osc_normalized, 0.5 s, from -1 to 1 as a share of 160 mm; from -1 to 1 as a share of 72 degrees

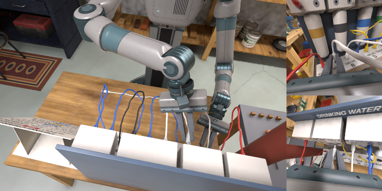R 762 116 289, 33 35 -88, 0 -93 -37, 13. L 735 232 92, 91 -26 -33, -28 -96 0, 13. Base. Camera 1005 -24 800, -59 -5 -80, -17 98 6

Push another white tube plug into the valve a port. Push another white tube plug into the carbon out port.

[-0.001, -0.002, -0.002, 0.000, 0.000, 0.000, 1.00, 0.002, -0.004, 0.004, 0.000, 0.000, 0.000, 1.00, 0.000, 0.000, 0.000]
